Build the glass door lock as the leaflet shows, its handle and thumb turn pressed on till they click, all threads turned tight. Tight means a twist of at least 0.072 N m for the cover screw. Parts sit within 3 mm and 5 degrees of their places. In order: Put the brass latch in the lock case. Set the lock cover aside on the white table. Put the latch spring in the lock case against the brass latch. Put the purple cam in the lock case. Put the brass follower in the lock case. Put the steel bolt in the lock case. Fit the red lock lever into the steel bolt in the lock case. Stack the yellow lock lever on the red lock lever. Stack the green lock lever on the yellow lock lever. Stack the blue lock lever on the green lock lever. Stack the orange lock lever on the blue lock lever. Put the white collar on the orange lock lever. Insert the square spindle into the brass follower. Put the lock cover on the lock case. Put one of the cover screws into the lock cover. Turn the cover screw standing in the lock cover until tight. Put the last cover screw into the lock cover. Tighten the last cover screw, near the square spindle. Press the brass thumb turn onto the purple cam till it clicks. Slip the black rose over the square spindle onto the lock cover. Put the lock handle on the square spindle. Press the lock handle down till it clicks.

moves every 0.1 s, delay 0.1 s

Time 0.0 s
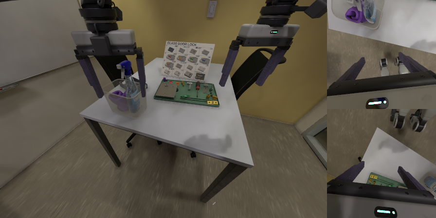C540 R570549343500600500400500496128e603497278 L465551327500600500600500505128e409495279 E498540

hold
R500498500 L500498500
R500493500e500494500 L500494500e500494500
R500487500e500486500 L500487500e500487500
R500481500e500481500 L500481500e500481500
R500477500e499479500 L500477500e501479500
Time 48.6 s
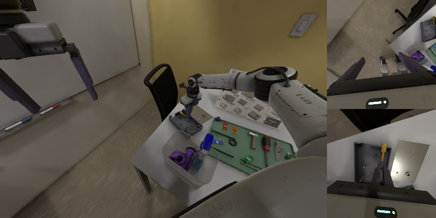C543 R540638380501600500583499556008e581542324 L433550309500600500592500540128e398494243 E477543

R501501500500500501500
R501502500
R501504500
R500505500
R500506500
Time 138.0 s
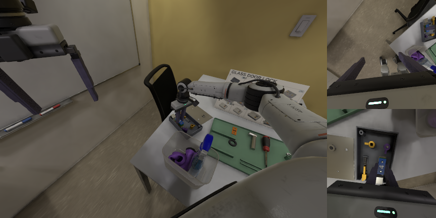C543 R526641372501600499416500445025e578553323 L433551309500600500592500540128e397495243 E477543

R500505500
R500505500
R500504500
hold
hold
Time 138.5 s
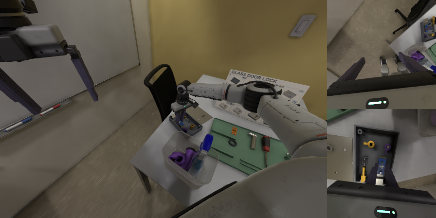C543 R526643372501600499416500445025e578554323 L433551309500600500592500540128e397495243 E477543

R500501500500500500510
R500501500500500500506
hold
R500500500
R500499500
R500494500
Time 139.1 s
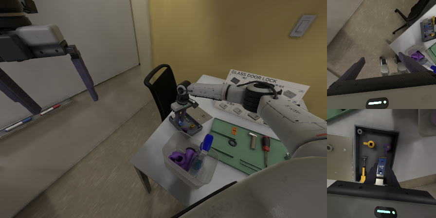C543 R526643372501600499416500445031e578554323 L433551309500600500592500540128e397495243 E477543

R501489500
R505482499500502500500
R512479498500505500505
R526483496500510500500
R540489494499515500500
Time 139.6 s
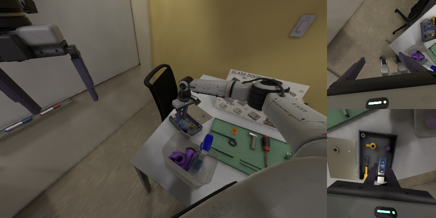C543 R528636371501600499415500448031e582551322 L433551309500600500592500540128e397495243 E477543

R551495492499518500500
R557499490500520500500
R559501490500522500500
R559500490500522500500
R559501490500522500500
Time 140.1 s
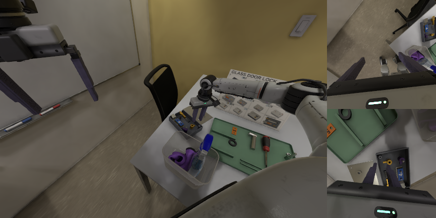C543 R556634367500600499402500480036e602548312 L433551309500600500592500540128e397495243 E477543

R559501491500521500500
R559500491499521500500
R559500491500522500500
R560500490500522500500
R558501490500521500500
